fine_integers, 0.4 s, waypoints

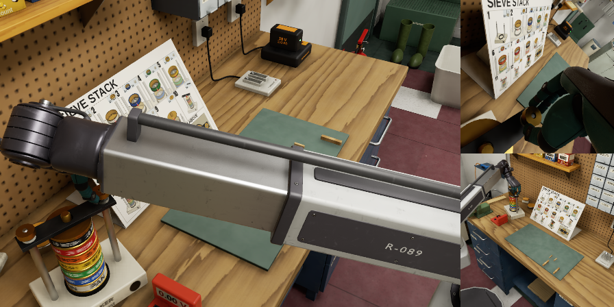R 686 227 242, 0 1 -100, 27 -96 -1, 24, tips 14 27 122, 23 66 123, 6 65 122, -8 28 67, -17 30 58. Base. Camera 166 541 794, 46 -62 -64, -80 -60 0
68607,22691,24225,-31039,-4215,-91,2358,1412,2698,12189,2332,6584,12252,643,6528,12219,-790,2835,6737,-1670,3025,5822,0,0,0

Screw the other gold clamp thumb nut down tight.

68714,22577,24351,-31171,-3935,26,2634,1426,2561,12210,2346,6805,12259,640,6771,12245,-790,2935,6937,-1662,3018,6001,3,-4,-2
